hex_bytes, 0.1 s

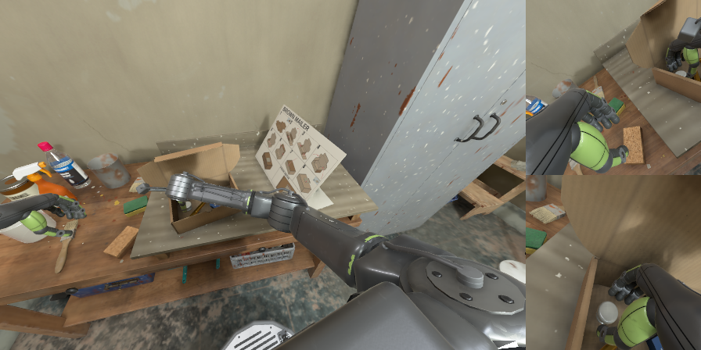R -296 540 421, -21 98 -3, -17 -1 98, 45, tips 15 16 125, 21 77 126, 4 77 125, -12 77 122, -28 79 109. L -497 407 249, 17 98 9, 7 8 -99, 34, tips 15 -22 124, 21 -71 126, 4 -71 125, -13 -72 121, -28 -74 110. Base. Head -24 43. Camera 660, 0 68 73, 100 0 0

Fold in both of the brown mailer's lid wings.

8147A17258008008008CB7FB8278008007E18008007DF8008007DF8008017E6800800800800800800800A6D800800800800800800800800800800800800800800800800800800800800
